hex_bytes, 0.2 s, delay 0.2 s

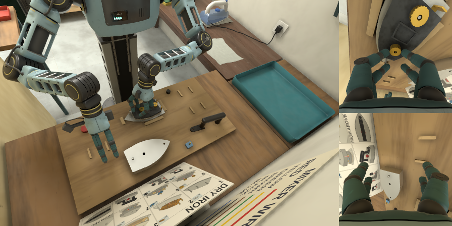R -151 573 224, 19 90 -39, -46 43 78, 112, tips 19 -64 131, 19 64 131, -19 64 131, -19 -64 131. L -54 633 419, -15 96 -25, 85 0 -53, 23, tips 18 19 131, 19 -20 131, -19 -20 131, -19 20 131. Base. Camera 1507, 11 83 54, 99 -13 0

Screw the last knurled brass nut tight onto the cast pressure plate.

80080080080080080000C80080080080080080080080080080080080080F7BB7FF9537FDC4DF4C8067CC7E68008447DE80084E7DF8007B37E1800800800
